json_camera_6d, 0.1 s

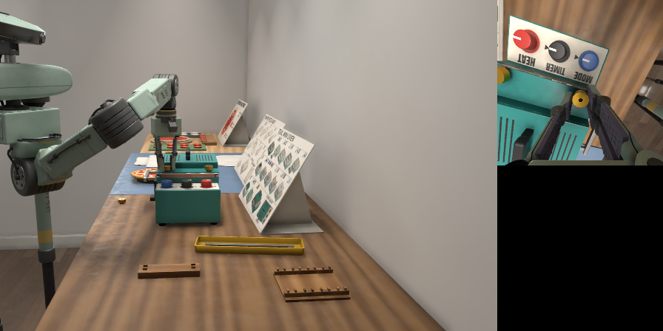R -256 -3 1497, -2 98 20, -91 7 -41, 24. Base. Camera 473, 2 -98 -20
{"arm": {"position": [-0.256, -0.003, 1.497], "rotation": [0.418, 0.188, -0.889, -0.908, 0.067, -0.413], "gripper": 0.024}, "base": [0.000, 0.000, 0.000]}

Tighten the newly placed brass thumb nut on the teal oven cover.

{"arm": {"position": [-0.256, -0.002, 1.497], "rotation": [0.407, 0.189, -0.893, -0.913, 0.065, -0.403], "gripper": 0.014}, "base": [0.000, 0.000, 0.000]}
